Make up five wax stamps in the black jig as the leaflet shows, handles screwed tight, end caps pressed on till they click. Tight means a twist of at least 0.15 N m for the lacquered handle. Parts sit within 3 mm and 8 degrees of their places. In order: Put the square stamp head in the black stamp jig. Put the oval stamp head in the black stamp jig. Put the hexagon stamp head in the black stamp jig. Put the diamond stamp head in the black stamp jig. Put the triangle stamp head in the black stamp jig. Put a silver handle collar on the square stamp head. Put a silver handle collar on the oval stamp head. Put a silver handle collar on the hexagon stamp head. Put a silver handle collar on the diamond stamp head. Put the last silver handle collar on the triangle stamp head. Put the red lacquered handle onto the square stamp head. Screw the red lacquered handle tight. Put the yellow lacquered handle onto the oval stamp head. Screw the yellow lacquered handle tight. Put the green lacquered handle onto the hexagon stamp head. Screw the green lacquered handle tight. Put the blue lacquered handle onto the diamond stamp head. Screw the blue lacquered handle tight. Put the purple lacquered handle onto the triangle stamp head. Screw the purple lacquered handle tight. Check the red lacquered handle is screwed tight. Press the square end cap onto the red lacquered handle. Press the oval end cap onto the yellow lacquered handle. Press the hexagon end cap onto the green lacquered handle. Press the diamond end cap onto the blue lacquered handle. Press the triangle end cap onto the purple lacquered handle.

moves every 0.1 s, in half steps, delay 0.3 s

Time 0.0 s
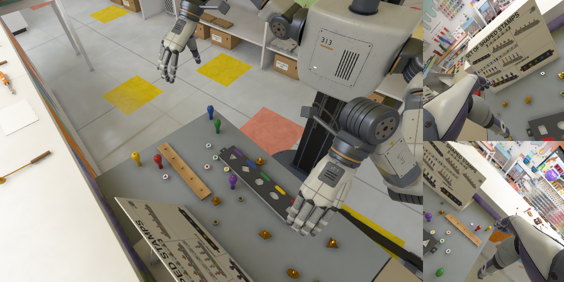C551 R473614411500600500434500425096t515488623i521606624m504606625r487607622l472604602e501564512 L546637313500600500566500575096t515512623i521394624m504394625r487393622l472396602e619649329

hold
B500496499
B500487498
B500473496
B500460494
B500449493
B500441492
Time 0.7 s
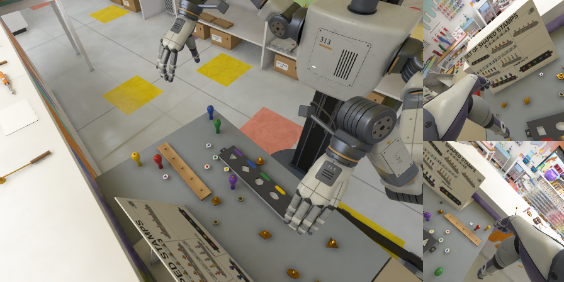C551 R471614413500600500433500425096t515488623i521606624m504606625r487607622l472604602e500564514 L544637314500600500567500575096t515512623i521394624m504394625r487393622l472396602e617649331

B501437491
B501436490
B501438491
B502442492
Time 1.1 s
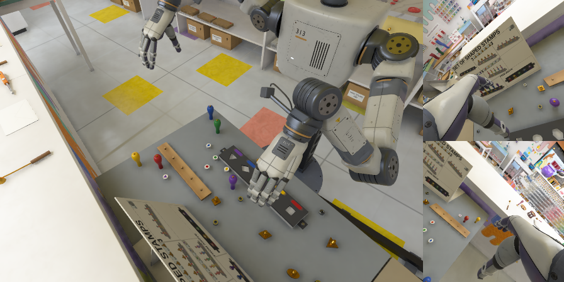C551 R453614432500600500432500427096t515488623i521606624m504606625r487607622l472604602e486564529 L523637331500600500568500573096t515512623i521394624m504394625r487393622l472396602e600649344

B502450493
B502460494
B502472495
B501485497
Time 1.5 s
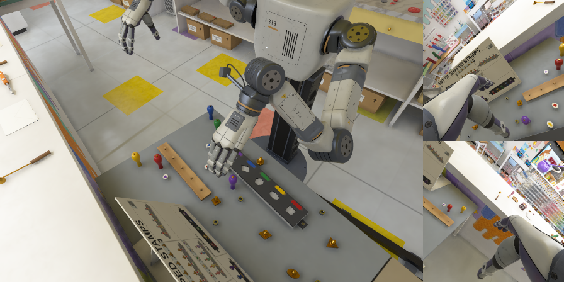C551 R433614453500600500430500429096t515488623i521606624m504606625r487607622l472604602e468564550 L500637351500600500570500571096t515512623i521394624m504394625r487393622l472396602e577649362

hold
hold
hold
hold
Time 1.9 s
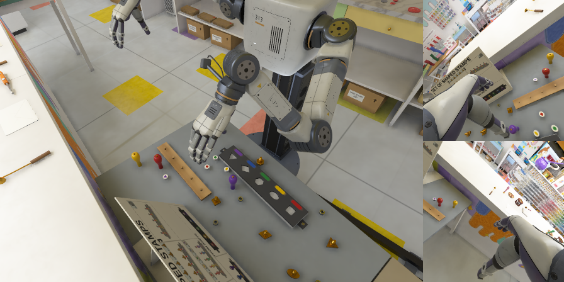C551 R424614462500600500429500430096t515488623i521606624m504606625r487607622l472604602e459564560 L490637359501600500571500570096t515512623i521394624m504394625r487393622l472396602e565649370

hold
hold
hold
hold
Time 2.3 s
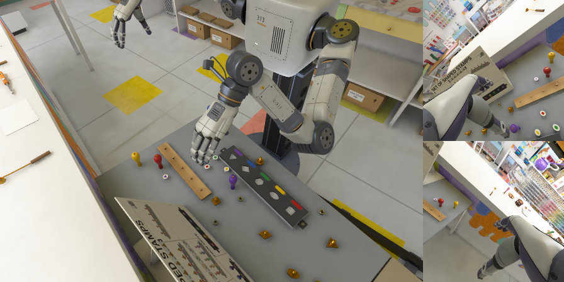C551 R425614461500600500429500429096t515488623i521606624m504606625r487607622l472604602e460564560 L492637358500600500571500570096t515512623i521394624m504394625r487393622l472396602e566649370

E503500
E521498
E551494
E584490
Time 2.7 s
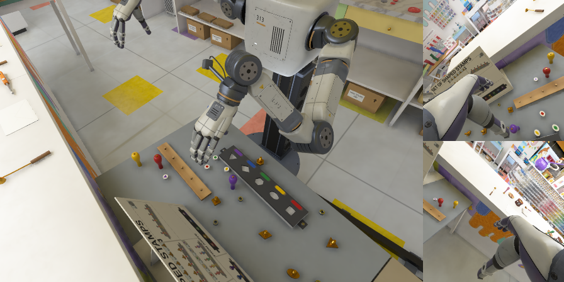C551 R425614461500600500429500429096t515488623i521606624m504606625r487607622l472604602e459564560 L492637358500600500571500570096t515512623i521394624m504394625r487393622l472396602e566649370

E604488
E606488
E586491
hold
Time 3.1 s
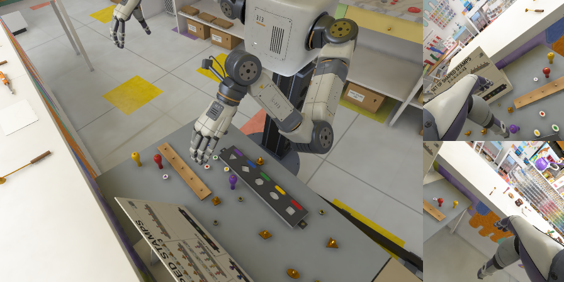C551 R425614461500600500429500430096t515488623i521606624m504606625r487607622l472604602e459564560 L491637358500600500571500570096t515512623i521394624m504394625r487393622l472396602e566649370

hold
hold
hold
hold
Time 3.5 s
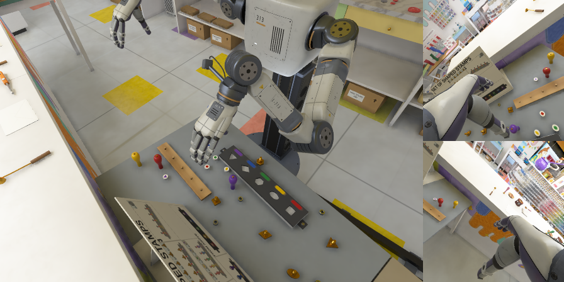C551 R425614461500600500429500430096t515488623i521606624m504606625r487607622l472604602e459564560 L491637358500600500571500570096t515512623i521394624m504394625r487393622l472396602e566649370

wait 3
Li499500500m500510500r500504501
Li497500500m500534493r500524499l501512505
Li495500500m501555471r501558481l504543504
Li495500500m502549457r502560455l507563481
Lm502527461r503538450l506550456
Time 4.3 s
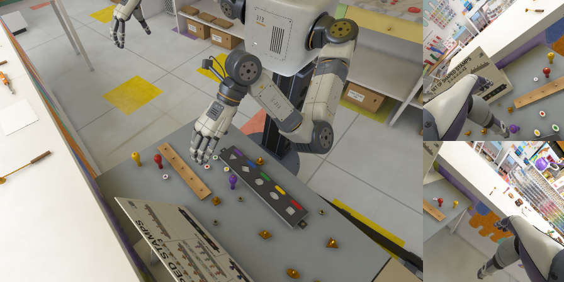C551 R425614461500600500429500430096t515488623i521606624m504606625r487607622l472604602e459564560 L491637358500600500571500570096t515512623i521394624m504396625r487394622l472396602e566649370

Lm501508479r502511467l503522459
Lm500502493l500501477
Lm500501495l500500494
Lm500500496r500500496l500500495
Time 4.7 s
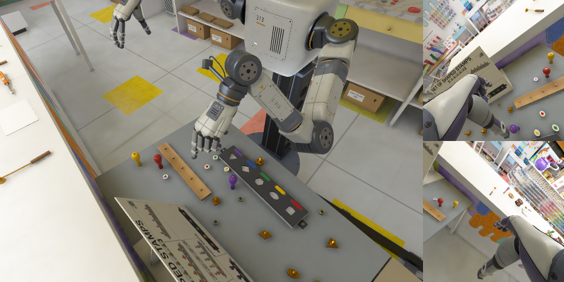C551 R425614461500600500429500430096t515488623i521606624m504606625r487607622l472604602e459564560 L492637358500600500571500570072t515512623i515395624m506455585r489459582l478459586e566649370

hold
hold
R497490499500494500500 L500488500t500490502i500516502
R494484496500482500500 L501480497500502500500t500488502i500517502e504478488
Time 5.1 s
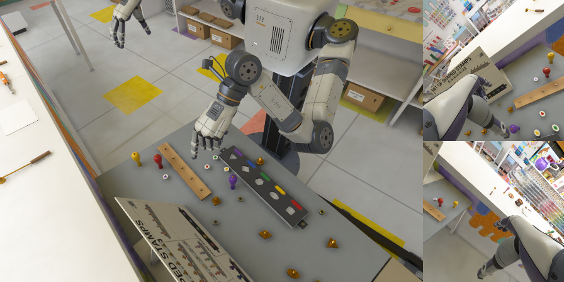C551 R425614461500600500429500430096t515488623i521606624m504606625r487607622l472604602e459564560 L491637358500600500571500570072t515512623i515395624m506457575r490460569l478462562e566649370

R486492490500454500500 L501482491500508500500t500487501i500515501e515476482
R475510484500426500500 L501494485500512500500t500490500i500511500e522484484
R467540480500410500500 L501500480499514503500t500491500i500511500e525490487
R467564478500408500500 L501502478499514503500t500490500i500511500e527490486
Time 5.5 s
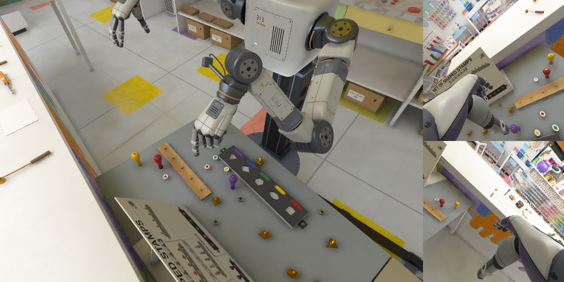C551 R425612460500600500433500426096t515488623i521606624m504606625r487607622l472604602e459564560 L492635358500600500571500570058t515504625i515408626m506456574r490460567l478461560e565647369

R475580484500426500500 L503504478501514502500t500490500i500511500e527490486
R483582489498450501500 L505504477501516502500t500491500i500512500e526494489
R494566496498476501500 L505522479499516503500t500491500i500506500e528506494
R498546501 L505544479499516503500t500491500i500506500
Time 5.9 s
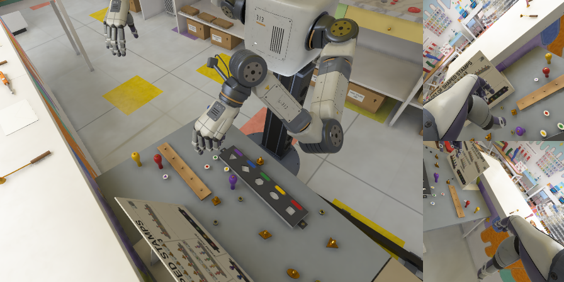C551 R419619457500600501485501401096t515488623i521606624m504606625r487607622l472604602e449576557 L492634354499600499578501563039t515492625i515421626m506456574r490460567l478461560e570644366

R500522500 L503570480499516503500t500490500
R500508500 L503586478501516502500t500498499i500506499r500499499
L503594478500516500500t500489497i501513496m500500498r500500498l501499498
L503596480498516501500t500497500i499500500m501500500r500500499l501500500
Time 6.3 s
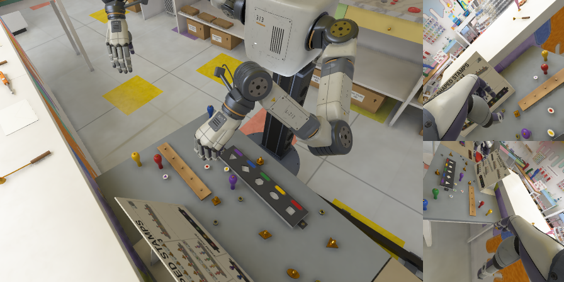C551 R417633455500600500508500400096t515488623i521606624m504606625r487607622l472604602e444583554 L493639350498600499584502554023t515481625i515431626m506456574r490460567l478461560e576645365

L503594484499512503500m500500501
L502596489499508503500t500501501i499493502m500500501r500500501
L502592493
L501590497500502500500
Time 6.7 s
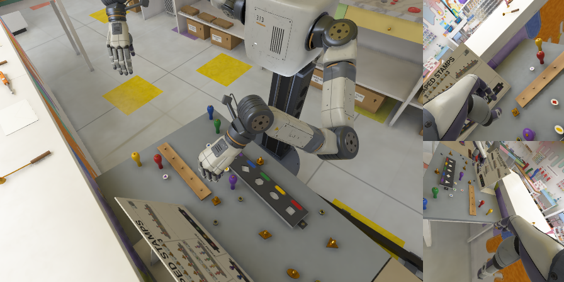C551 R417634455500600500508500400096t515488623i521606624m504606625r487607622l472604602e444583554 L493658345498600499590503543008t515471623i516441624m506456573r490460565l479461559e585654368

L500568500
L499546503
L499522503
L500508500
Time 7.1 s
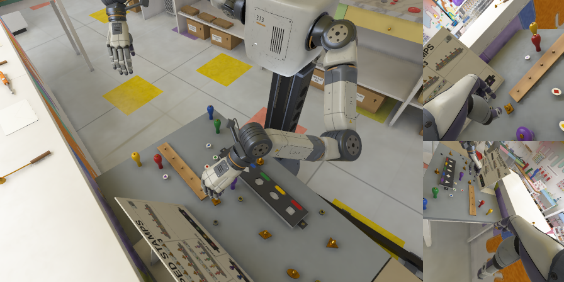C551 R417634455500600500508500400096t515488623i521606624m504606625r487607622l472604602e444583554 L493677344497600499592503540012t515472624i515434626m506456574r490460566l479461560e591662372

hold
hold
L500508500
L501518502
